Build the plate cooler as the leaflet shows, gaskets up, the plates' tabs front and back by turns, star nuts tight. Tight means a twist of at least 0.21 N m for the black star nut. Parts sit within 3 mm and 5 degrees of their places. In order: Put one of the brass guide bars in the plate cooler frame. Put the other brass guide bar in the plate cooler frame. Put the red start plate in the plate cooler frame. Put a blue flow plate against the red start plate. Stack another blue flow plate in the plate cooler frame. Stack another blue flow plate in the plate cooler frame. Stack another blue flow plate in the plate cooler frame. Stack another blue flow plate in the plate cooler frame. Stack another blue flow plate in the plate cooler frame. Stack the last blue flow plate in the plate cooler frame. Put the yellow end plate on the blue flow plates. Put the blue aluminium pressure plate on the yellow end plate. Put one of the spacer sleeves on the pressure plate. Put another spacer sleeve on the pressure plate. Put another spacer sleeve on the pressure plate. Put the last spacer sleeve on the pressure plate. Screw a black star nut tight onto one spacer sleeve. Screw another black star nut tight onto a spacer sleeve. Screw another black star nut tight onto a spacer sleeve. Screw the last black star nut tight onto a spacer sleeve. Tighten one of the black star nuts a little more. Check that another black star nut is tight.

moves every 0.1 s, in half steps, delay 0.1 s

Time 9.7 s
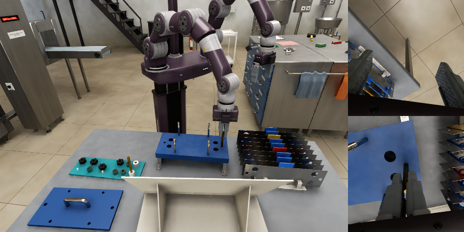C531 R545629419500600500599500485009e514521456 L603593485500600500584500554094e575487527

hold
hold
hold
R499498501500500500531
hold
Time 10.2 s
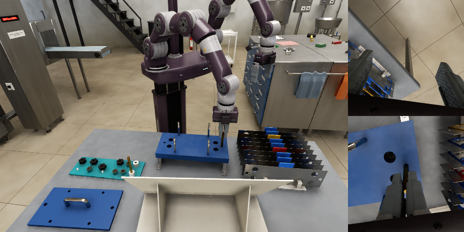C531 R545630419500600500599500485009e515521456 L603593485500600500584500554094e575487527

hold
hold
hold
hold
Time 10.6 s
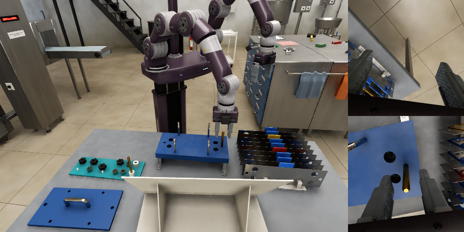C531 R545630419500600500599500485040e515522456 L603593485500600500584500554094e575487527

R499482501
R497456503
R479434498
R449426491
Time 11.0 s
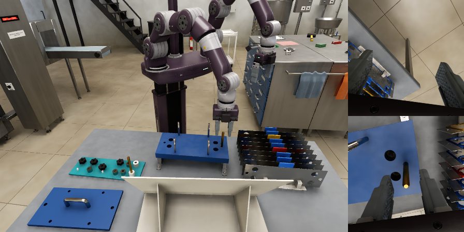C531 R545626419500600500599500485040e514519457 L603593485500600500584500554094e575487527

R414440483500500500500
R387468476
R373492473
R369500472
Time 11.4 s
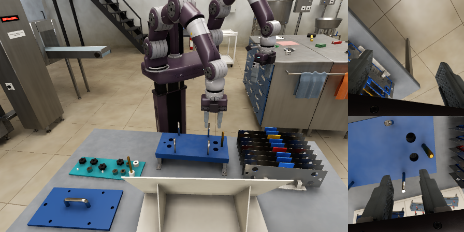C531 R530615416501600500599499485040e503508458 L603593485500600500584500554094e575487527

R369502472
R370500473
R369500474
R369498474
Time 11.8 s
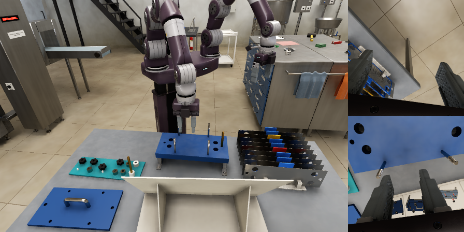C531 R507615410501600501599499485040e489506455 L603593485500600500584500554094e575487526

R369500474
R370500473
R369502472
R370506473
